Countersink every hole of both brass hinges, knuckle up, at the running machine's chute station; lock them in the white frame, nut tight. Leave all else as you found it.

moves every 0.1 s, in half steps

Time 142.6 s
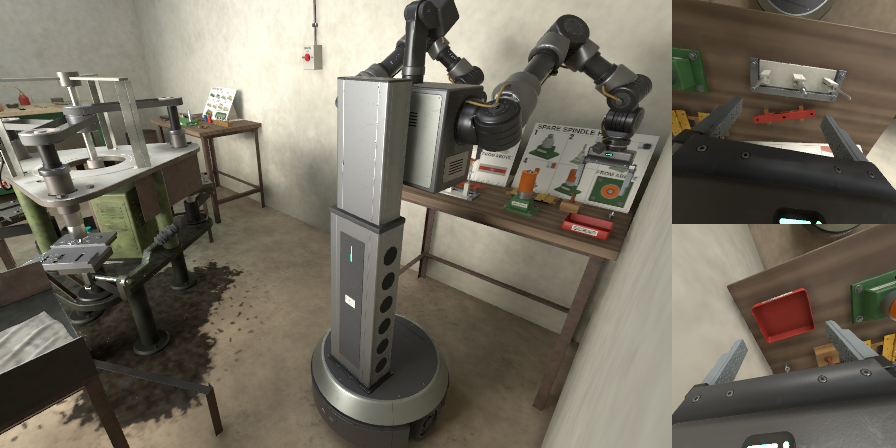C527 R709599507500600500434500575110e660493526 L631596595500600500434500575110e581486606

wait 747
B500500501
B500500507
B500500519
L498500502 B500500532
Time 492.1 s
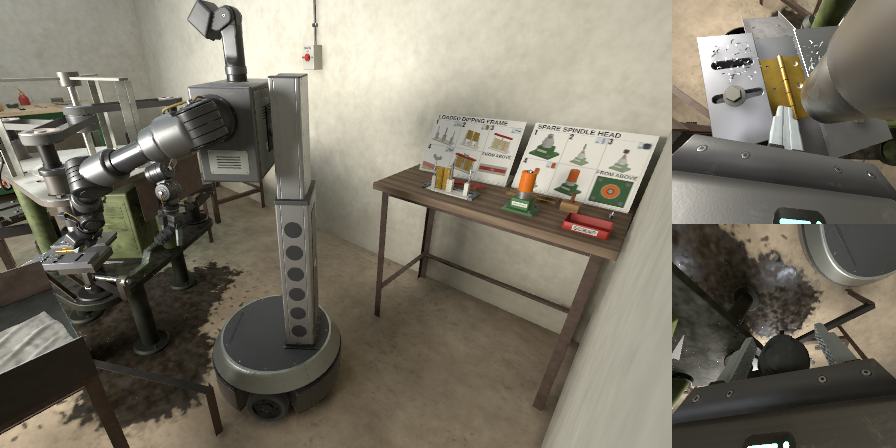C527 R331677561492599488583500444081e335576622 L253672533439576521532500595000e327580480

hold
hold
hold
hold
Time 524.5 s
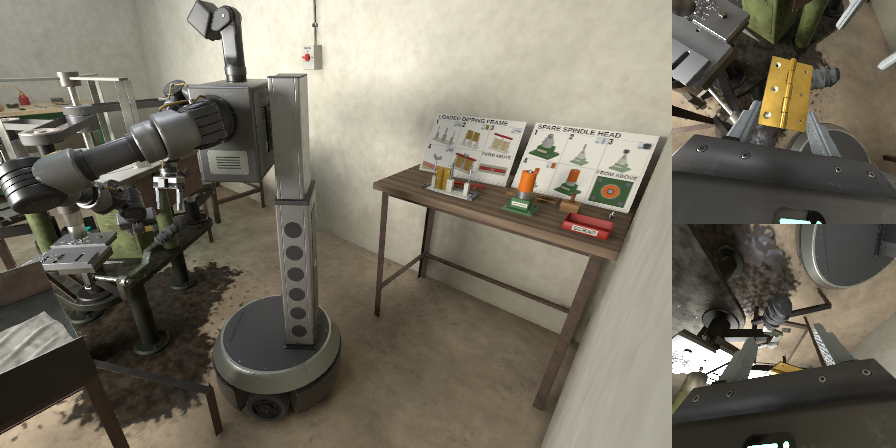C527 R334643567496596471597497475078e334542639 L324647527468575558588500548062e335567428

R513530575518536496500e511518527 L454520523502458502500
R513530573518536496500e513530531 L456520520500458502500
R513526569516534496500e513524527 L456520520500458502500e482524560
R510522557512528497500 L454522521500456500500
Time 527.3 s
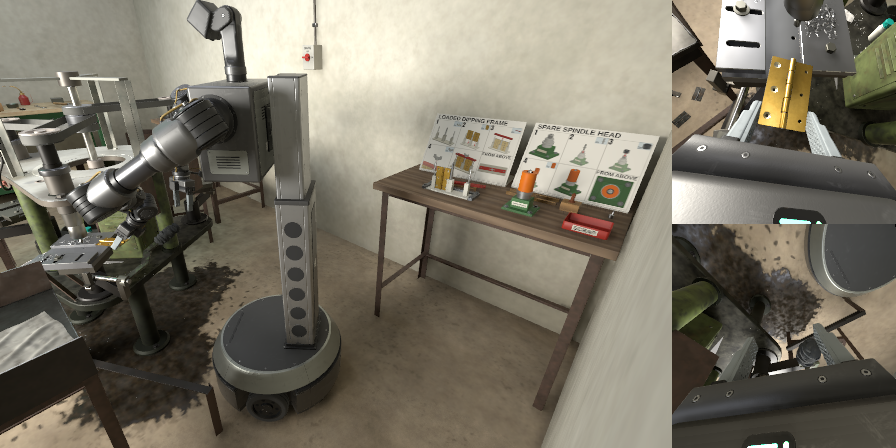C527 R337651587492599488583500444078e337547646 L291667539434575506510501599061e334594469

hold
hold
hold
hold
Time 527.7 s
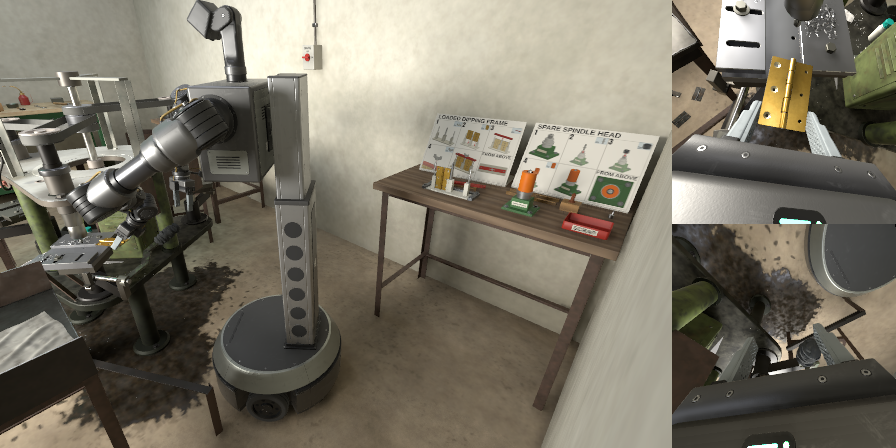C527 R337651587492599488583500444078e337547646 L291667539434575506510501599061e334594469

hold
hold
L490502501502494500500
L476506502502488500500
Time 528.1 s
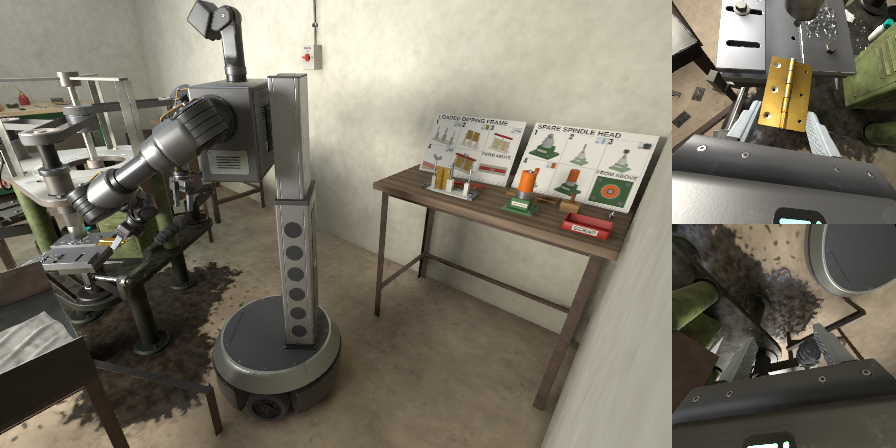C527 R337651587492599488583500444078e337547646 L290667539434575506509500600061e335594469

L458510502502480500500
L450512503502476500500
L452512501502478500500
L464512501502484500500
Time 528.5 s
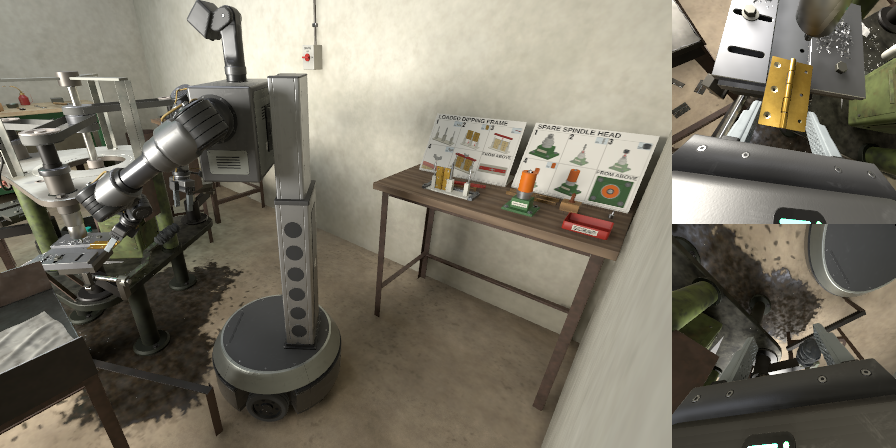C527 R337651587492599488583500444078e337547646 L281670539434575497494499600061e335595477

L476514500500490500500
L486516499
L492516501
L494516499
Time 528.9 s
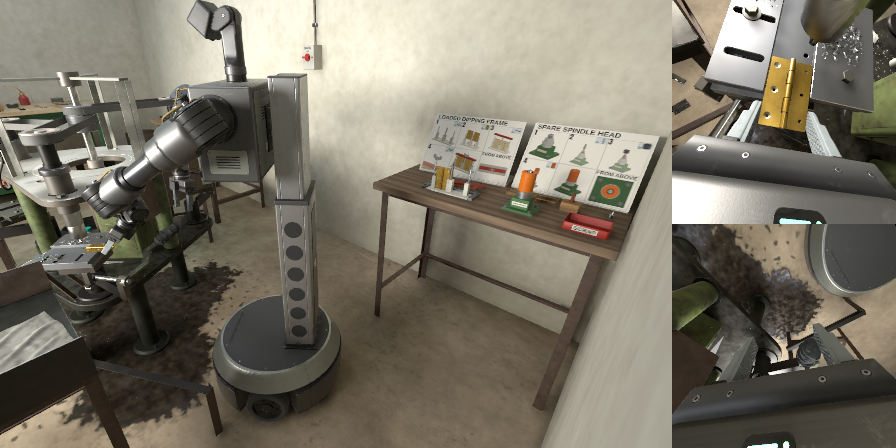C527 R337651587492599488583500444078e337547646 L278673540435576494490499599061e336595481

L496510498
hold
hold
hold
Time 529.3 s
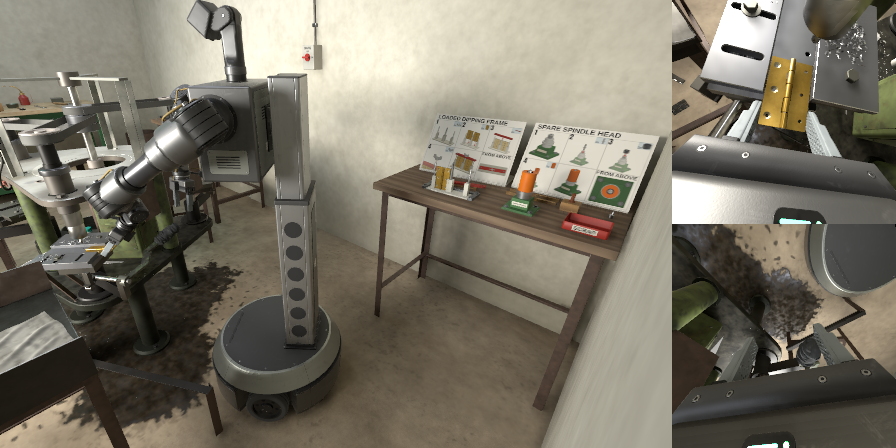C527 R337651587492599488583500444078e337547646 L277674539435576494490499600061e336596481

hold
hold
hold
hold
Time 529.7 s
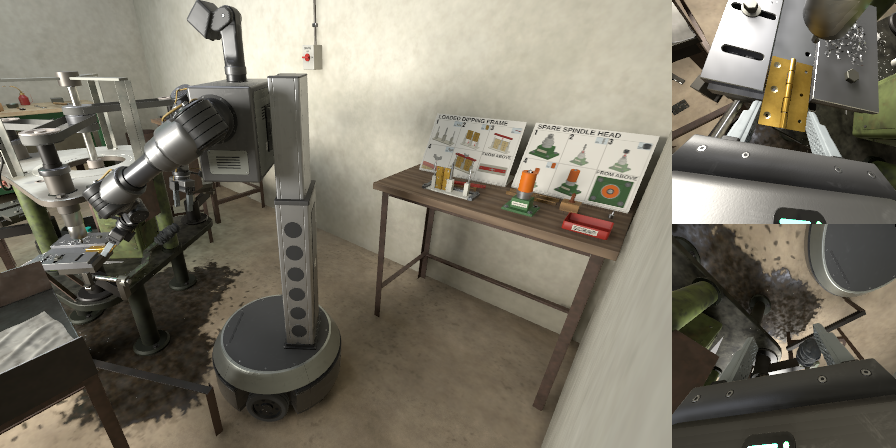C527 R337651587492599488583500444078e337547646 L277674539435575494490499600061e336596481

hold
hold
hold
hold
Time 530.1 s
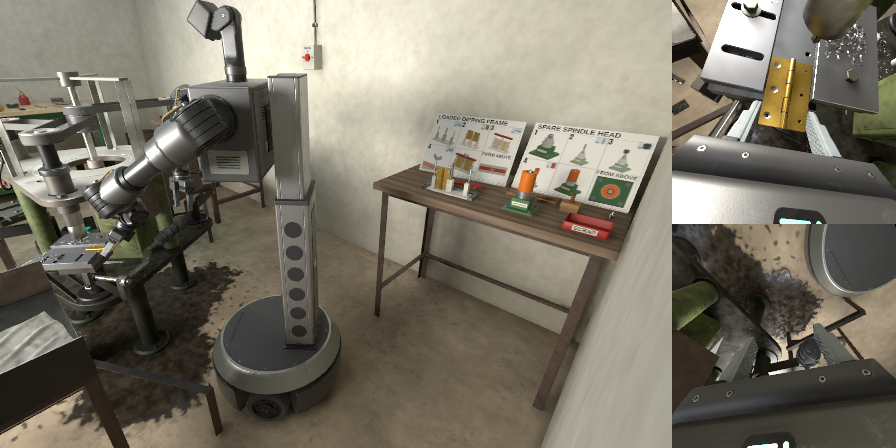C527 R337651587492599488583500444078e337547646 L277674539435575494490499600061e336596481

hold
hold
hold
hold
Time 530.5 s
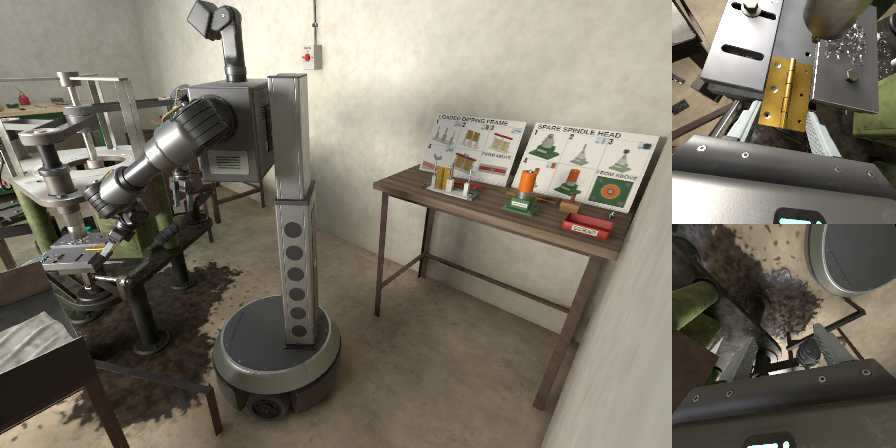C527 R337651587492599488583500444078e337547646 L277674539435575494490499600061e336596481

hold
R500500500500500500503 L500498500500500500513
hold
hold
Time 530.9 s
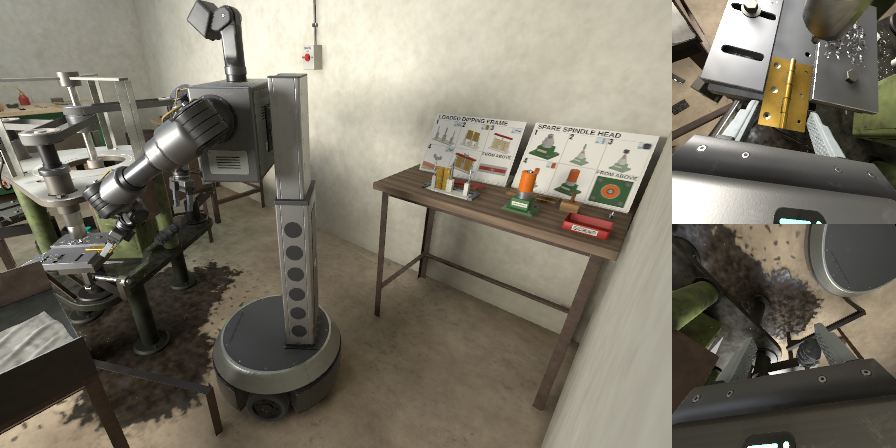C527 R337651587492599488583500444081e337547646 L277674539435576494490499600068e336595481

hold
L502498500
L504488500
L508474501
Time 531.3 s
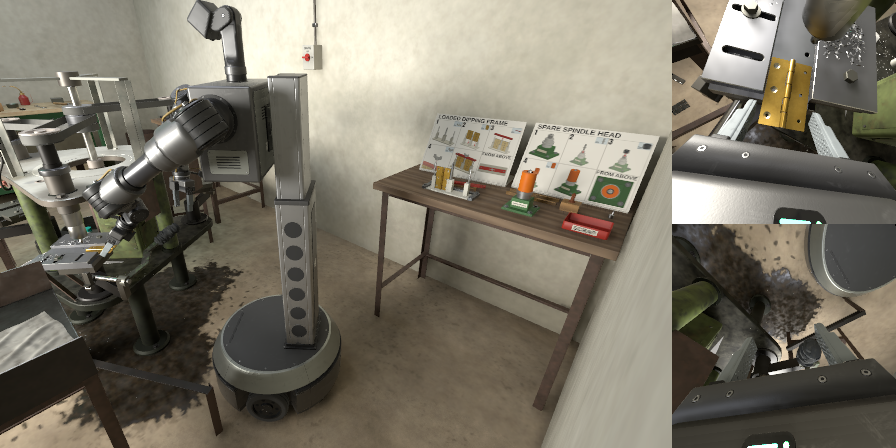C527 R337651587492599488583500444081e337547646 L278673539435576494490499600074e336595481

L510462501
R499500494 L508462499500502500460
R496502476 L502476498500506500460
R489504451 L496490496500514500460
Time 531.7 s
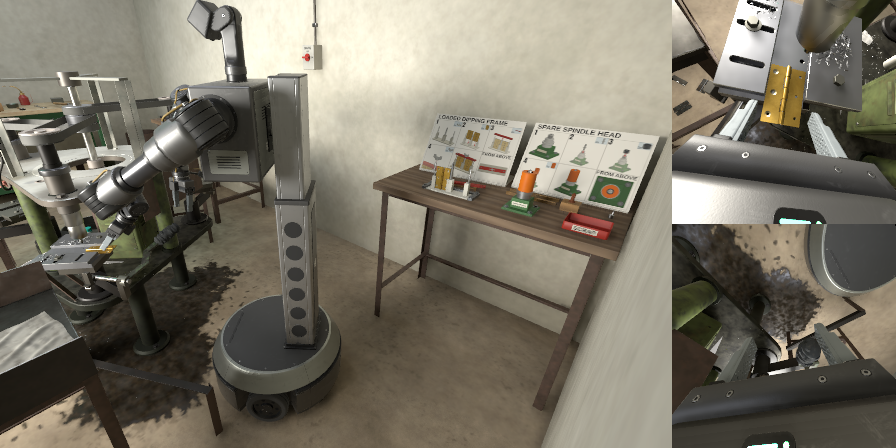C527 R337651585492599488583500444081e336547644 L279667540435575496492499600065e335594478

R482508419 L489498491500522500460
R479516404e465516403 L485498487500530498460
R479530408e472528402 L485500487498534498464
R483546429e483538427 L487498487498534498500
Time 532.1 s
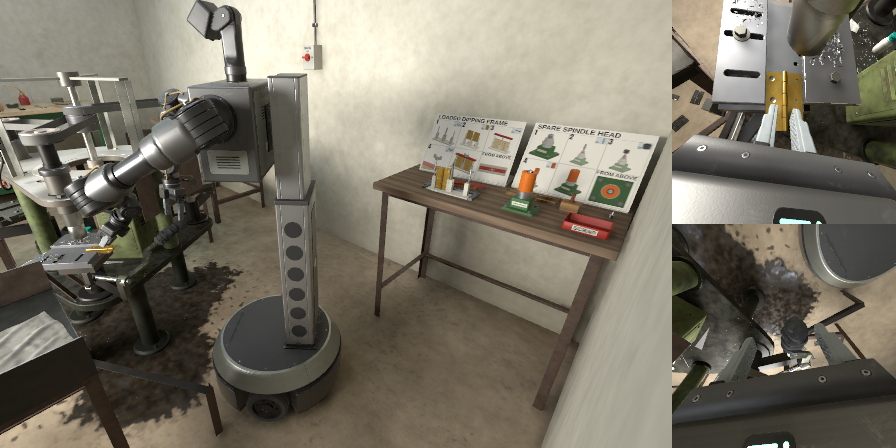C527 R333654568492599488583500444081e330551627 L276667538435576507510500599012e332589471

R490560457e495552452 L487498491500532498500
R494570478e503558470 L489498493500528498500
R497574488e506558481 L491500493500522498500
R495570492 L493502495500514500500
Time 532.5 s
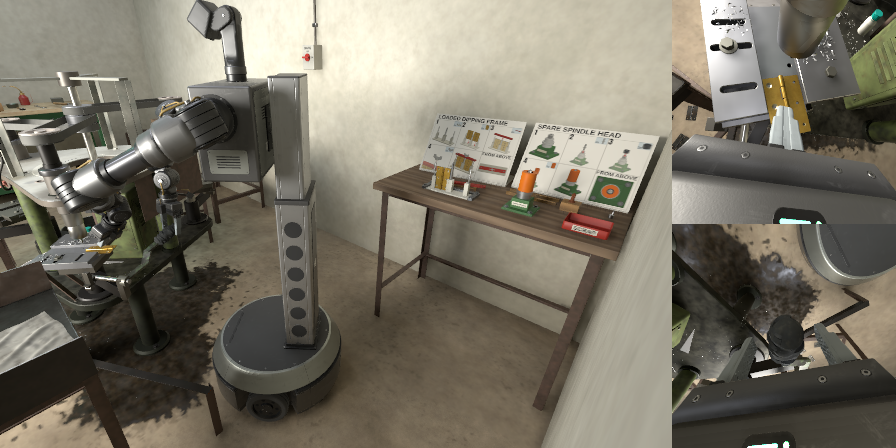C527 R331668562492599488583500444081e330562619 L274666536439577519529500596000e329584465

R497560494 L490510497
R498546496 L488518497
R500526500 L490522499
L494522499
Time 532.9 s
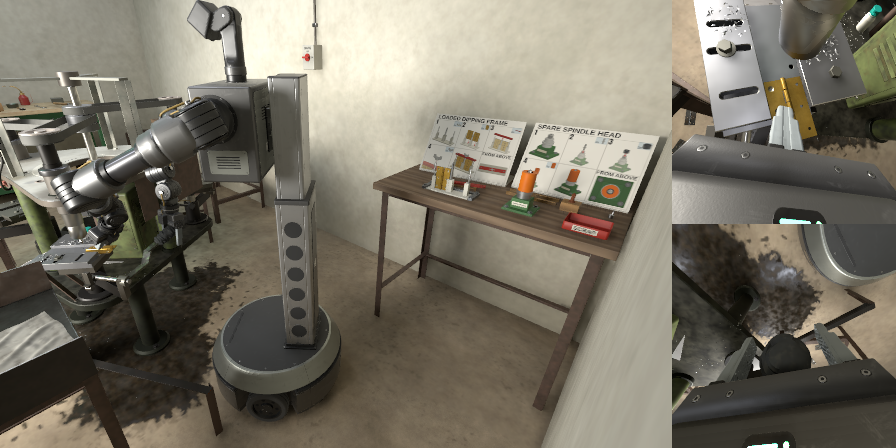C527 R331677561492599488583500444081e331569618 L272669535439577520532500595000e330585465

R500500500 L498520500
L498516498
L498510498
L496508498
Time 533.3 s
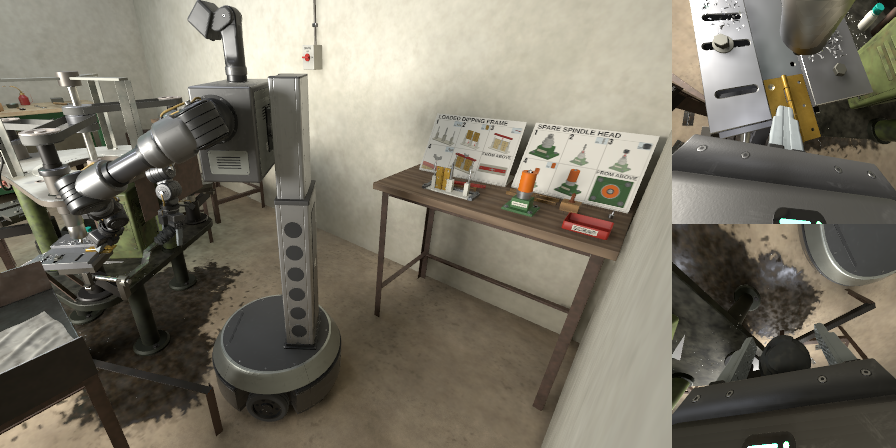C527 R331677561492599488583500444081e332569618 L272672535439576521532500595000e330586466

L488508497
L475508494
L469508493
L467508491
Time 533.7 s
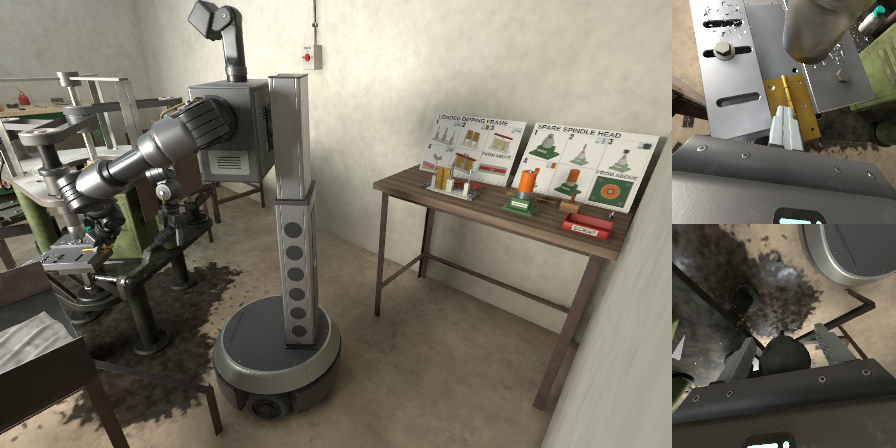C527 R331677561492599488583500444081e332570618 L268672535439576521532500595000e330586467

R498500500 L469508493
L473508493
L483508494
hold
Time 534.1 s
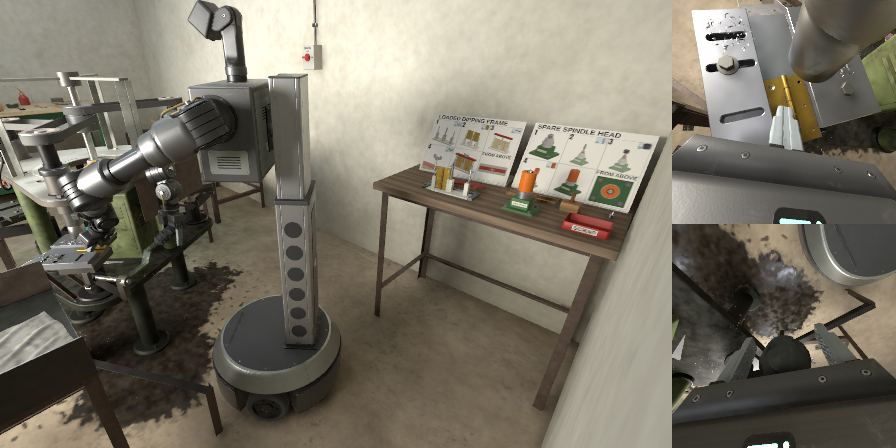C527 R331677561492599488583500444081e332569618 L263672534439576521532500595000e330586469

hold
hold
hold
hold
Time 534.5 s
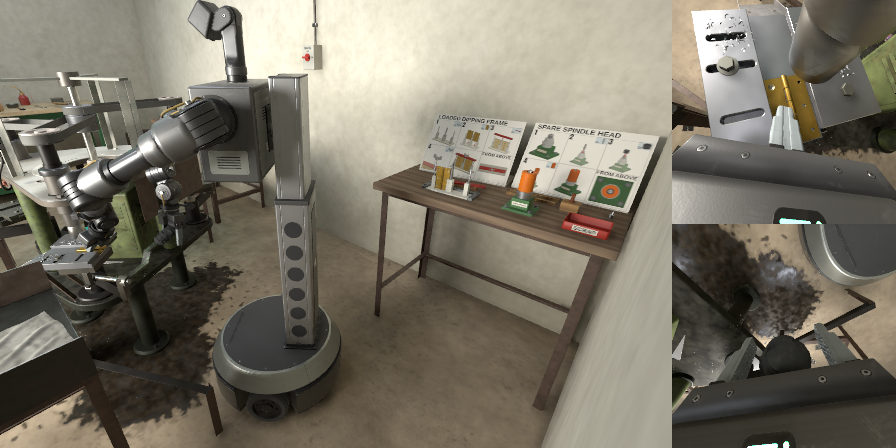C527 R331677561492599488583500444081e332569618 L263672534439576521532500595000e330586469

R498502500
hold
hold
hold
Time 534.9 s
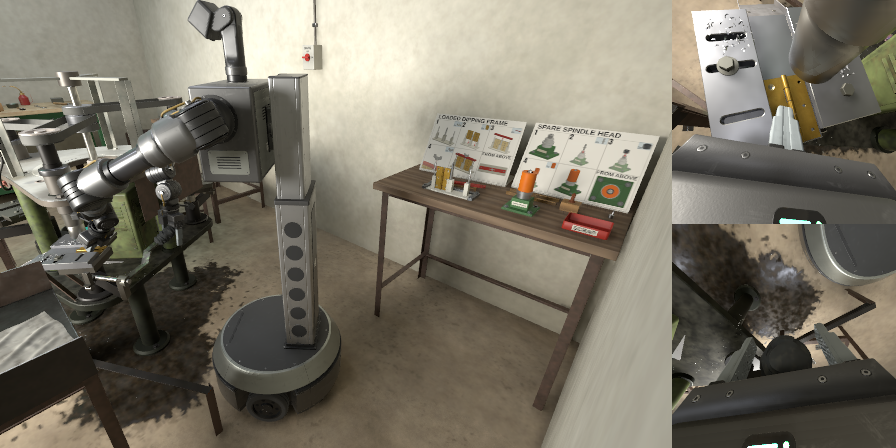C527 R331677561492599488583500444081e332570618 L263672534439576521532499595000e330586469

hold
hold
hold
hold
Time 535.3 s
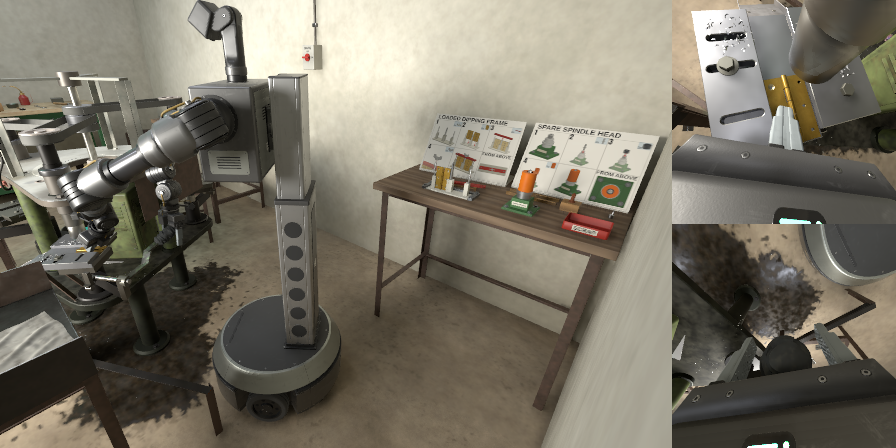C527 R331677561492599488583500444081e332570618 L263672534439576521532499595000e330586469

hold
hold
hold
hold
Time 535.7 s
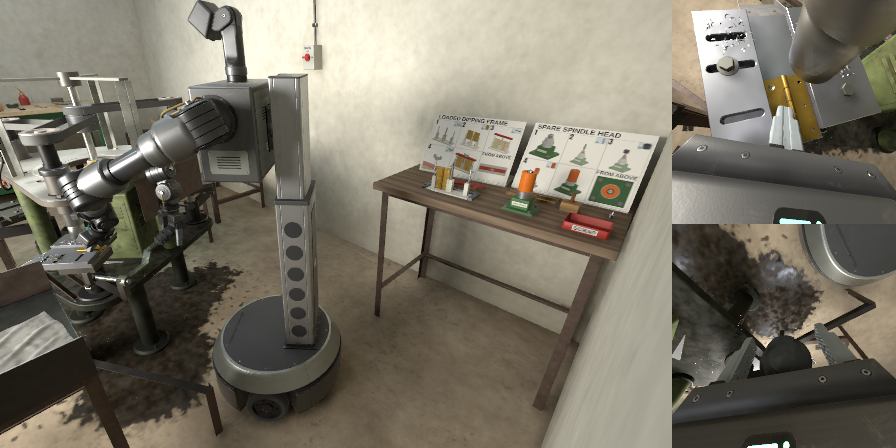C527 R331677561492599488583500444081e332570618 L263672534439576521532499595000e330586469

hold
hold
hold
L498498496
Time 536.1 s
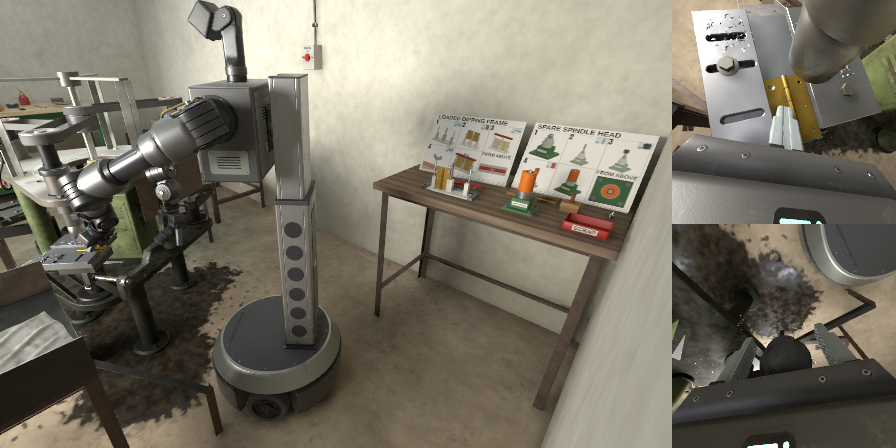C527 R331677561492599488583500444081e332570618 L263672534439576521532499595000e330586469

L502486496
L522480500
L549480505
R500498500 L569484507
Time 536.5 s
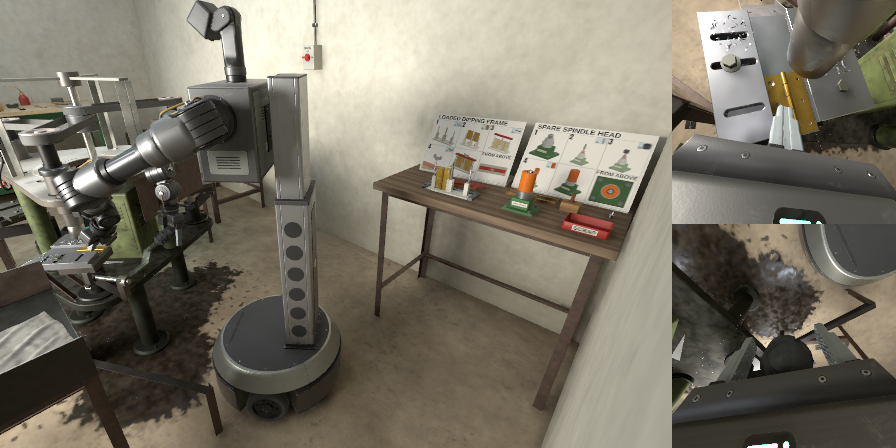C527 R331678561492599488583500444081e331570618 L267669534439577520532500595000e329584466

L569484507
L549474503e498488480
L526466501
L508472499
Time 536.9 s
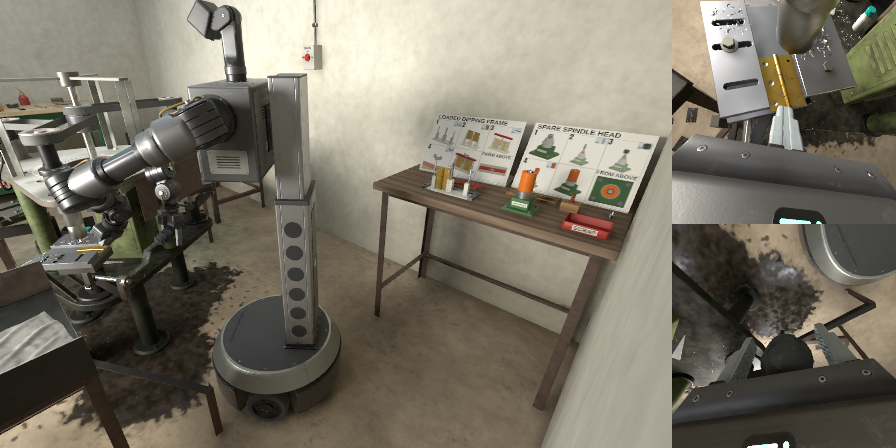C527 R330677561492599488583500444081e332569618 L278664535439576520532500595000e329582461

L504488500
hold
hold
hold
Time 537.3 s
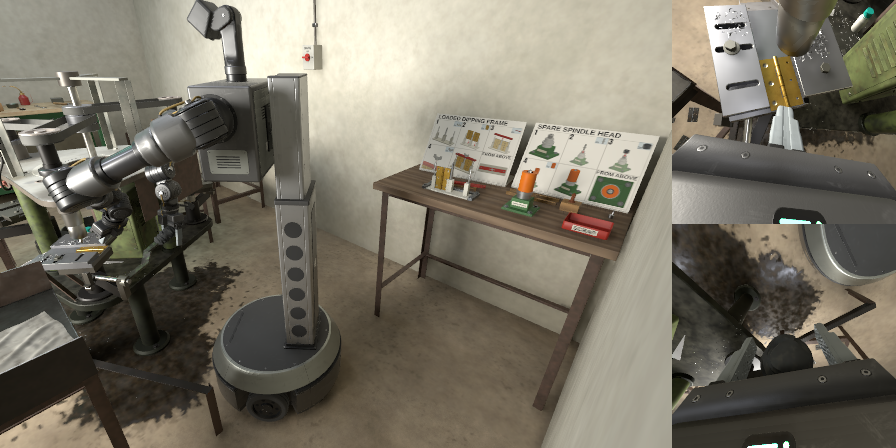C527 R330677561492599488583500444081e332569618 L278662535439576520532500595000e329582461

hold
hold
hold
hold
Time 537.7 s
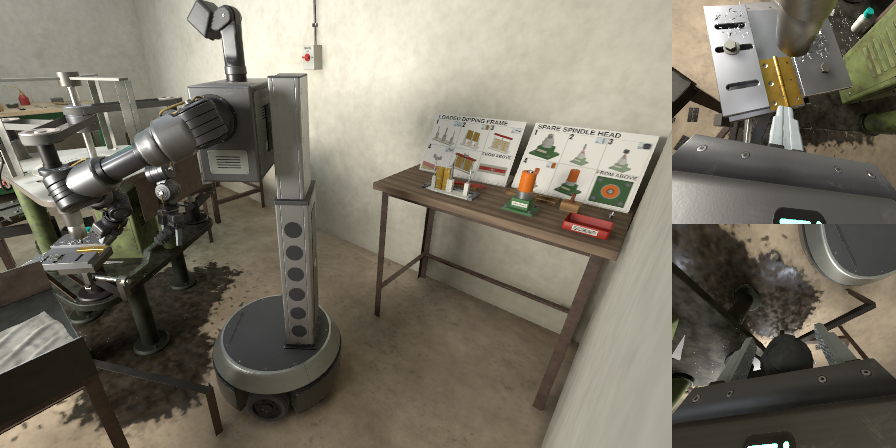C527 R330677561492599488583500444081e332569618 L278662535439577520532500595000e329582461

hold
hold
hold
hold
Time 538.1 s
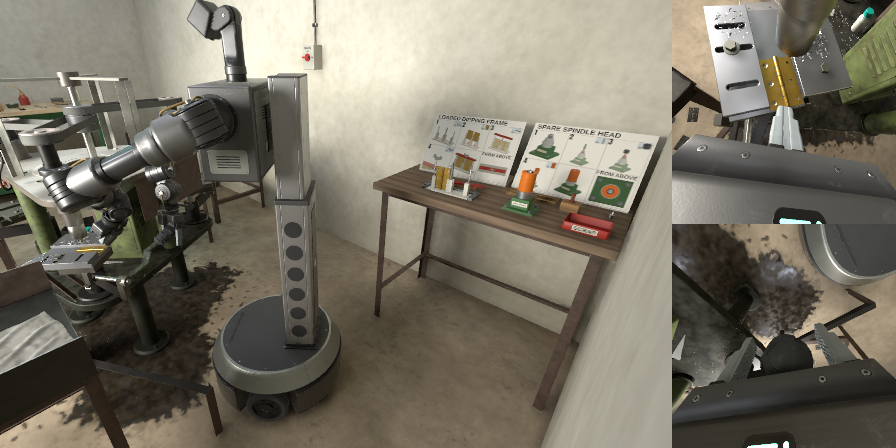C527 R330677561492599488583500444081e332569618 L278662535439577520532500595000e329582461

hold
hold
hold
R502512504e507518509
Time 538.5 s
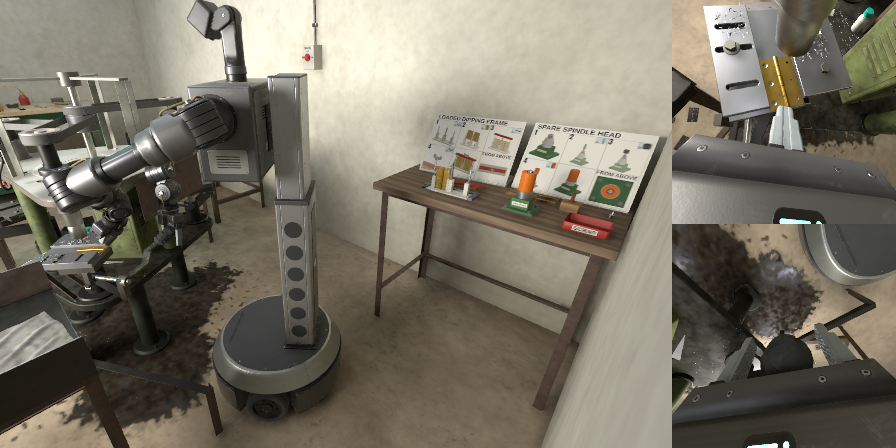C527 R330677561492599488583500444081e332569618 L278662535439577520532500595000e329582461

R503526512e514534519
R506544522e518544522
R507560531
R507574533
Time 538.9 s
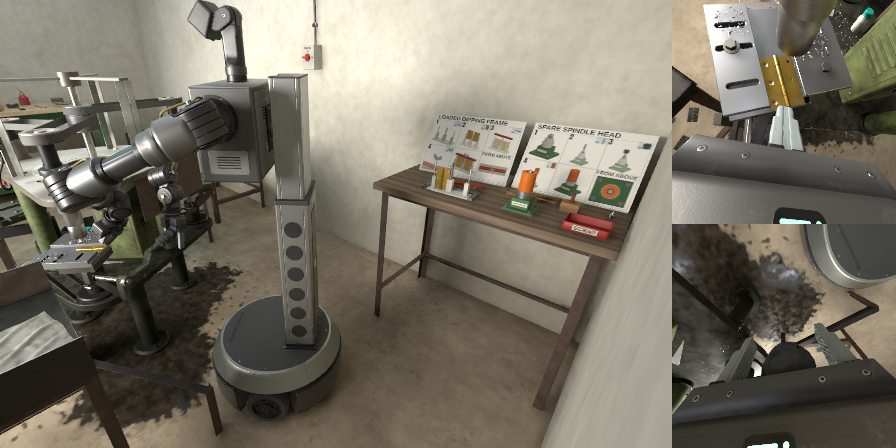C527 R331684564492599488583500444081e334576621 L278662535439576520532500595000e329582461

R505576530e530558519
R504576524e534564517
R504572520
R503566514
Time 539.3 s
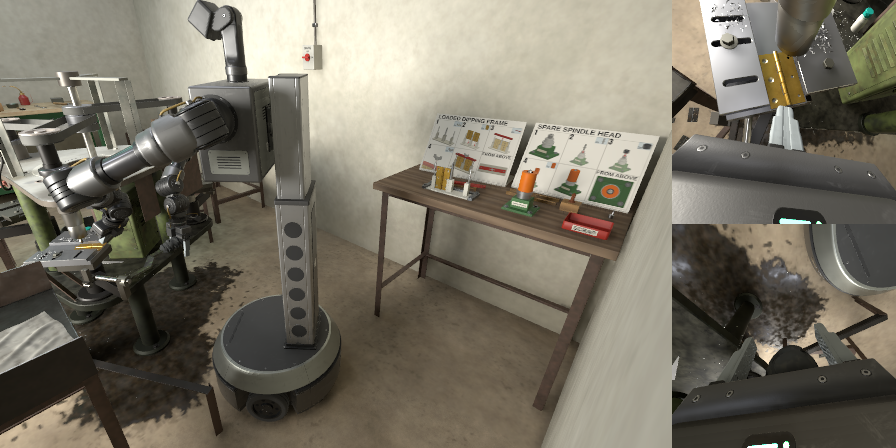C527 R332697569492599488583500444081e340586624 L278662535439576520532500595000e329582461

R501558510
R500544504
R500532502
R500522500
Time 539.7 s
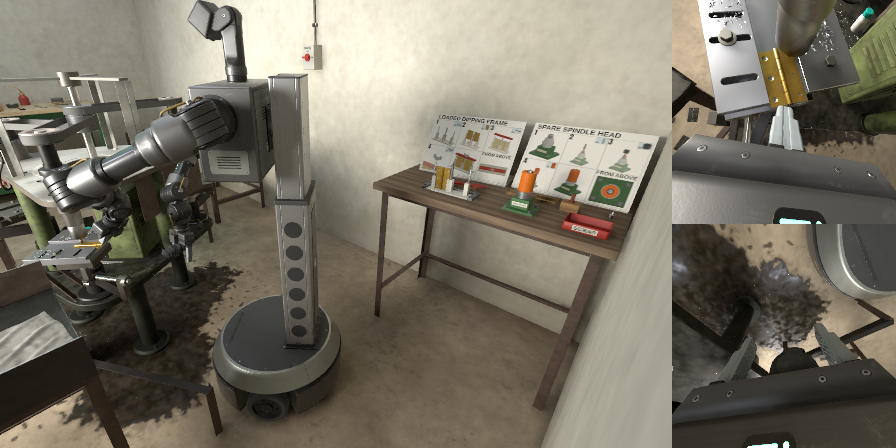C527 R332704571492599488583500444081e342591624 L278662535439576520532500595000e329582461

R500520500
R500520500
R500522500
R500522500
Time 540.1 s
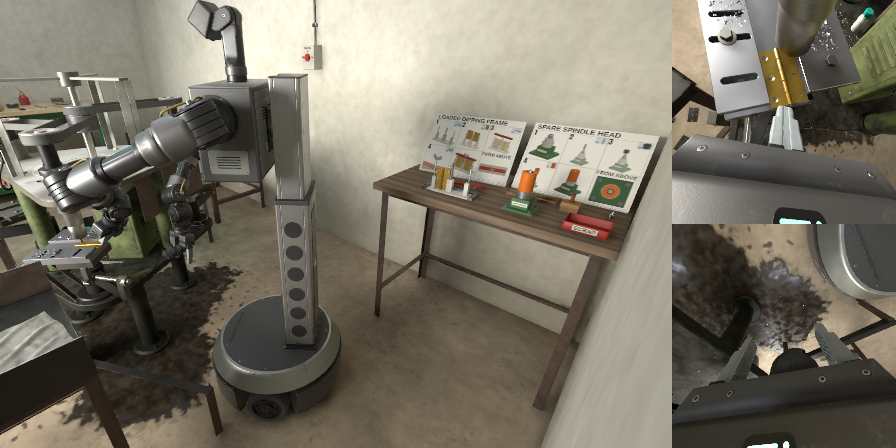C527 R332706571492599487583500444081e343593623 L278662535439576520532500595000e329582461

R500524500
R500524500
R500526500
R500528500
